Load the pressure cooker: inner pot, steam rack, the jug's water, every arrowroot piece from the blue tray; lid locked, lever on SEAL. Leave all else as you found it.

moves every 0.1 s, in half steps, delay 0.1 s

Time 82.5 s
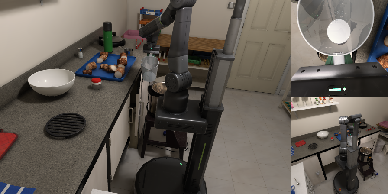C530 R517636606501600506400500502022e553524537

R414468408476464500500
R412472408478466498500
R410476408478466496500
R410480410480468496500
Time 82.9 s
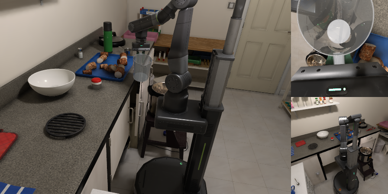C530 R498630586503599490403501475022e551524536

R410482410482472496500
R410484410482474494500
R410486410484474494500
R410488412486478494500
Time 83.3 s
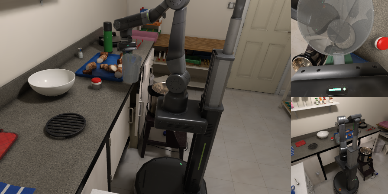C530 R479626566511597479411501455022e540525537

R410490412488482496500
R408492414490486496500
R408494414494492498500
R406500414
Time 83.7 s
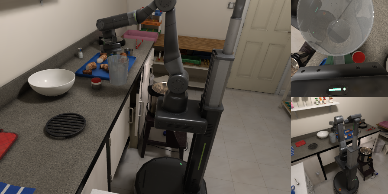C530 R459625547518595474417501444022e526529535

R408506414
R410514416
R418526424
R432540438
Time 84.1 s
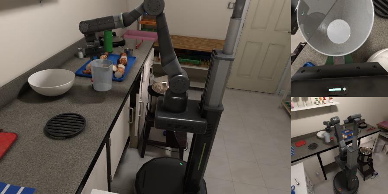C530 R439627529518595474417500444022e511535529

R458550460
R480552482
R494546494
R500536500
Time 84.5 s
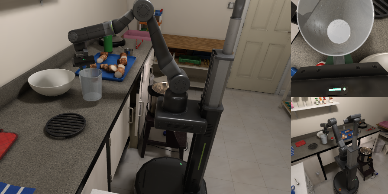C530 R431638522518595474417500444022e502540527

R502530500
R502526500500500500530
R502514500
hold
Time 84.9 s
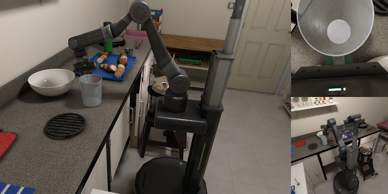C530 R431645522518595474417500444022e500541527

hold
hold
hold
hold
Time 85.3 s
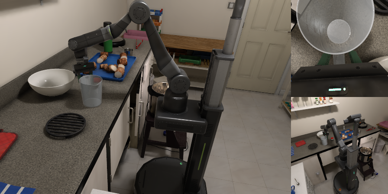C530 R431645522518595474417500444052e500542527

hold
hold
hold
R504500502
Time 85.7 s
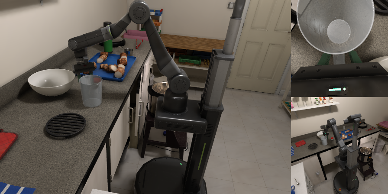C530 R431645522518595474417500444052e500542527

hold
R504498502
hold
hold
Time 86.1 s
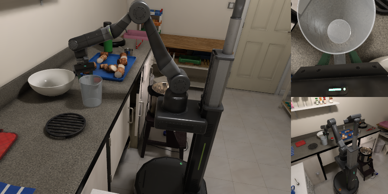C530 R431645522518595474417500444052e500541527

R498476506
R494450510
R492426516
R490414518500500500540
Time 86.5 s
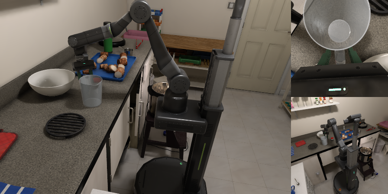C530 R430638523518595474417500444052e503540528

R492418518500502500540
R494430518500506500540
R502432532500514500540
R510430550502526500540
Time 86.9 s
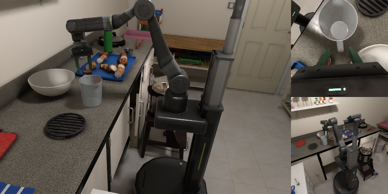C530 R428621528517595473415500447077e507537530

R520426568504542502522
R528428578504556502500
R532434582504562500500
R530444582504562500500
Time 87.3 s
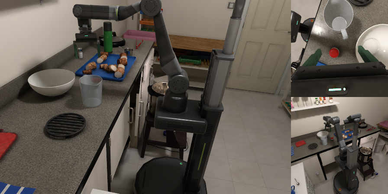C530 R432605543506596472402500480110e519532536

R530450580506562500500
R530454578506564500500
R532456576506564498500
R532456576504562498500
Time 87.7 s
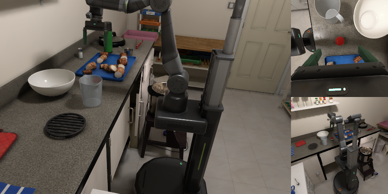C530 R438594561493597475404500528110e529528539

R532458574504562498500
R532458576506564496500
R532458578506564496500
R534458578504564496500
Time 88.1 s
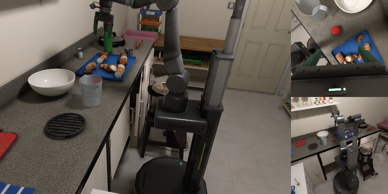C530 R445585579485598484429500570110e534527540

R538456582502562496500
R540454586502562496500
R542452592502562494500
R544450594502558494500
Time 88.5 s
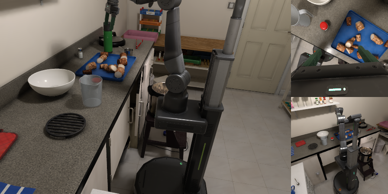C530 R453575598482598494470501595110e535527544

R542452590502548496500
R538456580502538498500
R530468558502526498500
R520478536500514498500
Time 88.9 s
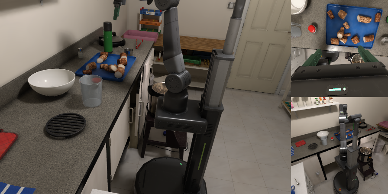C530 R462565617484599501504500600110e532529551

R510488516500506498500
hold
hold
hold
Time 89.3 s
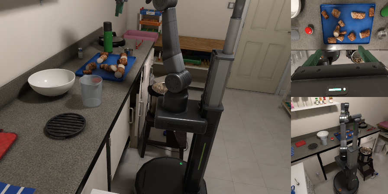C530 R464563621485599501509500600110e531530553

hold
hold
hold
R502498496
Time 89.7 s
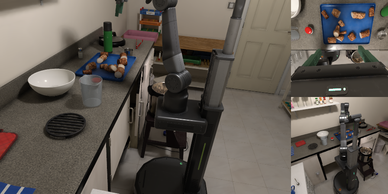C530 R464563621485599501509500600110e531530553

hold
R502500496
hold
hold
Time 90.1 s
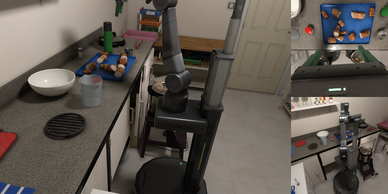C530 R464563620485599501509500600110e531530552

R502522506500496500484
R504550516500492498500
R506578526500486496500
R506600534500478496500
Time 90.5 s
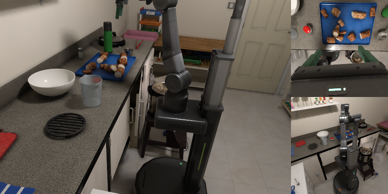C530 R464571623486599500504500600106e531530554

R508616540502472494500
R508624542502466492500
R508626542502464492500
R510624544502462492500
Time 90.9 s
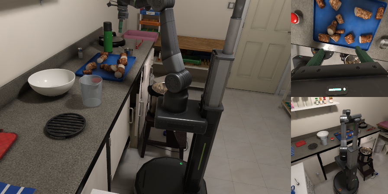C530 R465597632492600498481500598094e526534561

R510624542504462492500
R508622542504466494500
R508612540504472494500
R508600534504480496500
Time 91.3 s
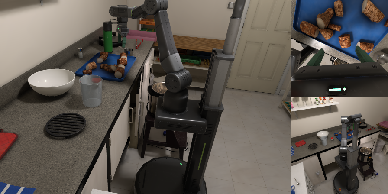C530 R467625643498600498455501589094e518541572

R506574524502488498500
R504546516502492498500
R502520508
hold
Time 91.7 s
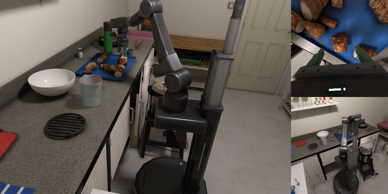C530 R468640648500600499447501585094e514545577

hold
hold
hold
hold
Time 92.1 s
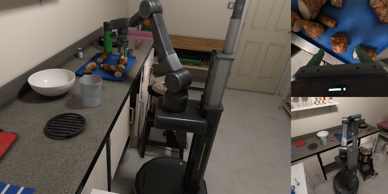C530 R468640648500600500447500585094e514545577

hold
hold
R502522498
R502546498
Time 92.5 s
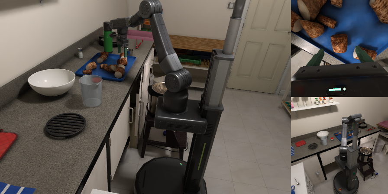C530 R467641648500600500447500585094e514546577

R502560498
R502560498
R502550498
R502536496
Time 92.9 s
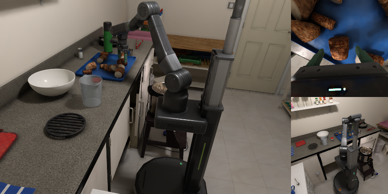C530 R467654648500600500447500585094e510549581

R502516498
hold
R502498498
R502498498500500500497
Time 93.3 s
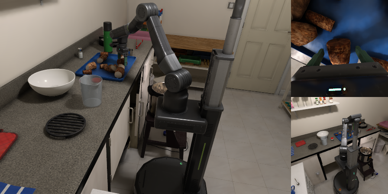C530 R468658648500600500447500585094e510550582

hold
hold
hold
hold
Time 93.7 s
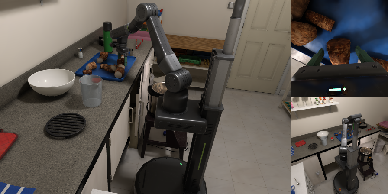C530 R468658648500600500447500585094e510550582

hold
hold
hold
R502498496500500500497
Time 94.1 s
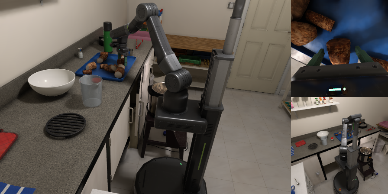C530 R468658648500600500447500585091e510550582

hold
R502498498500500502497
hold
R502498498500500500497
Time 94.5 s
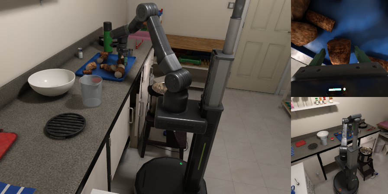C530 R468658648500600500447500585085e510550582

hold
R500498498502500500497
hold
R502498498500500500497
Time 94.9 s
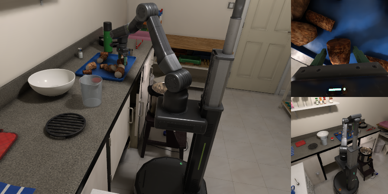C530 R467658648500600500447500585079e510550581

hold
R502498498500500500497
hold
R502498496500500500497
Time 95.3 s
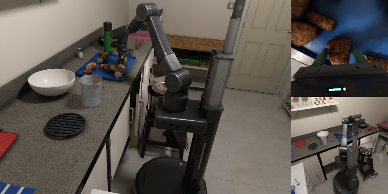C530 R467658648500600500447500585073e510550581

hold
R502498498500500500497
hold
R502498498500500500497
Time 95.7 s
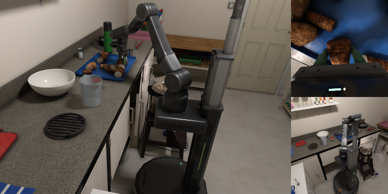C530 R468658648500600500447500585067e510550582

hold
R502498498500500500497
hold
R502498498500500500497
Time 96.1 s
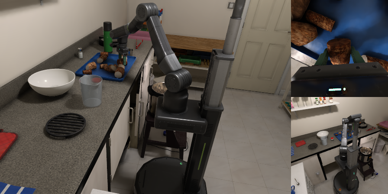C530 R468658648500600500447501585062e510550582

hold
R502498498502500500497
hold
R502498498500500502497
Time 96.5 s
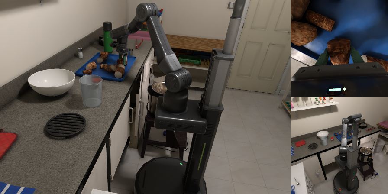C530 R468658648500600500447500585060e510550581

hold
R502498498500500500497
R500494498
R500474498
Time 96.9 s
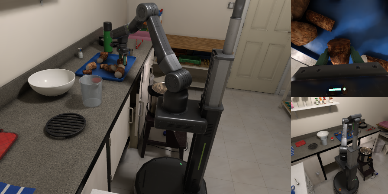C530 R468657648500600500447500585059e510550581

R502450498
R504426496
R506414498
R518424502500504500500
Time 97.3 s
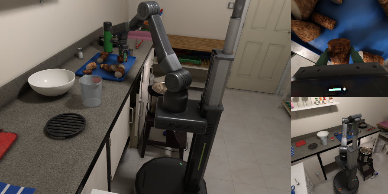C530 R468646648500600500447500585059e514546577

R538440506500506500500
R572452512500510500500
R602464518500516500500
R618488523500520500500
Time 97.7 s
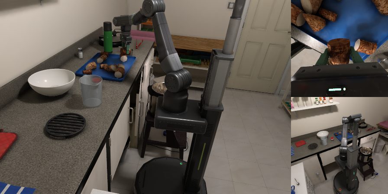C530 R479633651500600500453500588059e523540575

R622512525500522500500
R618538525500522500500
R610556525500522500500
R604570525500522498500
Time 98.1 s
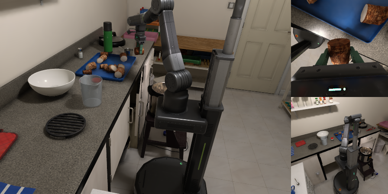C530 R505639657499600500468500595059e533539579

R600576526500522498500
R596578526502522500500
R594580526502520500500
R594584524500520498500
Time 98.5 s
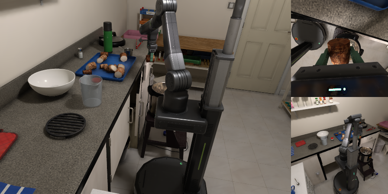C530 R527656663499600500485500599059e539544590

R592586526500522498500
R590586526500520500500
R588586524502520500500
R586588524502518498500
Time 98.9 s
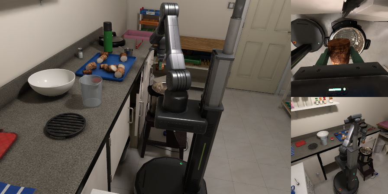C530 R548676670499600499500501600059e546554605

R584590524500518498500
R580594524500516500500
R574598522502514500500
R566598518502512500500
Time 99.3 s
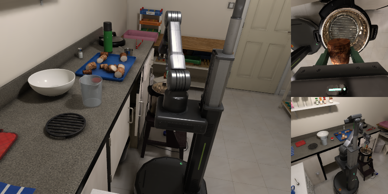C530 R566697675500600499514501599059e555569619

R554596514500510500500
R530592508500506498500
R510588502502504498500
R500588498
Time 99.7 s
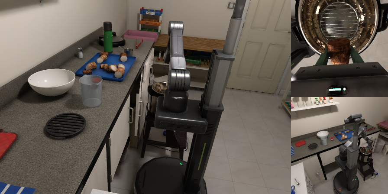C530 R576719678500600499520501598059e560586628

R498590500
R498586498
R498576498
R500558498
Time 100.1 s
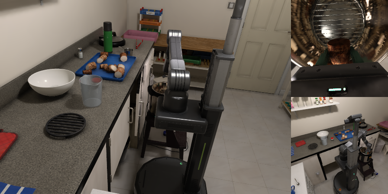C530 R576739678500600500521500598059e559602634

R500542500
R500532500
R498526498500500500512
R498514498
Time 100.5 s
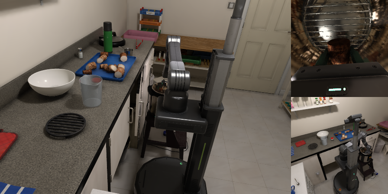C530 R576749678500600500521500598059e560609636

hold
R500498498
R500496498
R500478498
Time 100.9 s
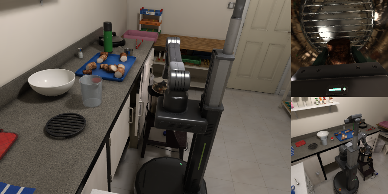C530 R576750678500600500521500598071e560610636

R500452498
R500426498
R498408498500500500529
R496394500500502500500
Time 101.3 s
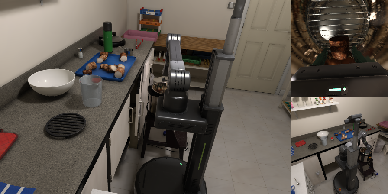C530 R576738678500600500521500598071e559597633

R494390498500506500500
R490390498500512500500
R484390498498518500500
R480390498498522500500
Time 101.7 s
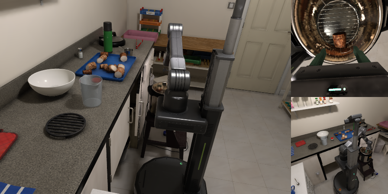C530 R574713678500600500527500596100e558578624

R478392498500522500500
R480400496500520500500
R482412498500520500500
R486434498498514500500
